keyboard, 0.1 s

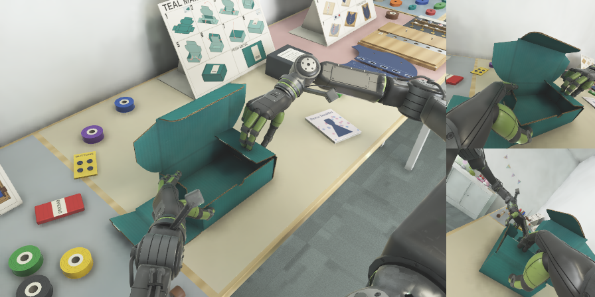R 89 587 712, -34 88 -34, -63 -48 -62, 57, tips 15 11 124, 23 83 125, 6 82 125, -10 40 66, -21 39 59. L -43 602 549, 56 57 61, 66 14 -74, 96, tips 14 -8 122, 23 -119 118, 4 -128 120, -9 -117 119, -21 -39 59. Base. Camera 669, 1 65 76, 100 -2 0

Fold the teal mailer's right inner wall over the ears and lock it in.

R> x1 thumb 0 4 0 index 0 -3 0 middle 0 -4 0 L> x10
